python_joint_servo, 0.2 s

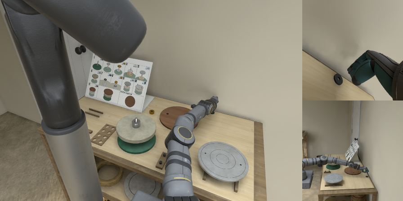R joints -25 85 -69 41 68 11 4, 804 10 59, 52 -13 -85, 82 -20 53, 0, tips 19 38 69, 14 41 105, 5 37 62. Torso joints 451. Base. Camera -192 -19 701, 77 33 -55, 40 -91 2
arm.servo_j([-0.439, 1.487, -1.213, 0.713, 1.180, 0.199, 0.064])
arm.gripper.move(0.000)
arm.move_thumb(0.019, 0.038, 0.069)
arm.move_index(0.014, 0.041, 0.105)
arm.move_middle(0.005, 0.037, 0.062)
torso.move(0.451)
base.move(0.000, 0.000, 0.000)

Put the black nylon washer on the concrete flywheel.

arm.servo_j([-0.449, 1.546, -1.240, 0.709, 1.171, 0.172, 0.132])
arm.move_thumb(0.018, 0.037, 0.068)
arm.move_middle(0.005, 0.036, 0.062)
